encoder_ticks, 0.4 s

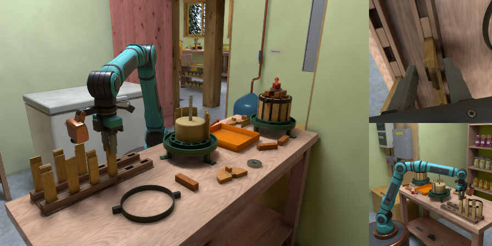R joints 2 20 79 0 80 38, 862 -26 129, 0 0 -100, 64 77 0, 34. Base. Camera 1661 273 500, -95 -5 -32, -6 100 0
2070,2279,2947,2050,2961,2477,34,0,0,2048

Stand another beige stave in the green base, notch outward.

2069,2280,2955,2049,2951,2478,34,0,0,2048
